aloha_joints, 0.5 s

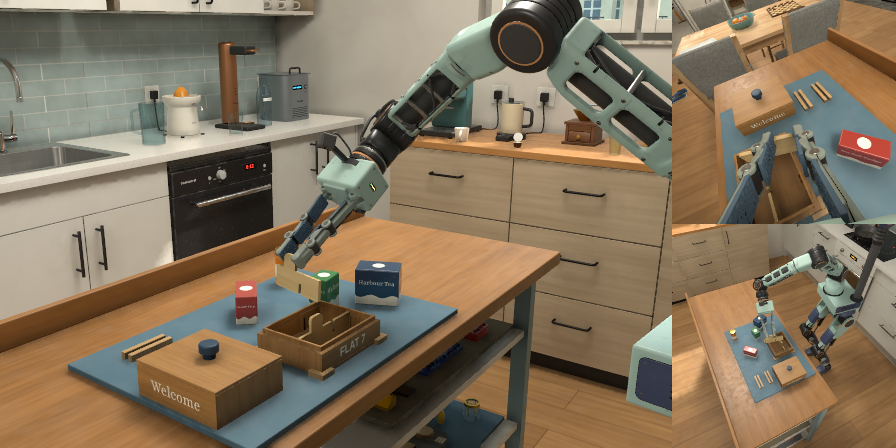R joints -33 46 -42 91 -94 -81 -125, 589 269 160, 6 79 -61, 100 -8 0, 27. Torso joints 365. Base. Camera -183 973 497, 67 -69 -27, -72 -70 -1
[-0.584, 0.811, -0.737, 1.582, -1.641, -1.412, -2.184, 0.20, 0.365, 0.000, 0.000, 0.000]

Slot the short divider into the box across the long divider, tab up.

[-0.535, 0.866, -0.728, 1.526, -1.789, -1.522, -2.309, 0.14, 0.365, 0.000, 0.000, 0.000]
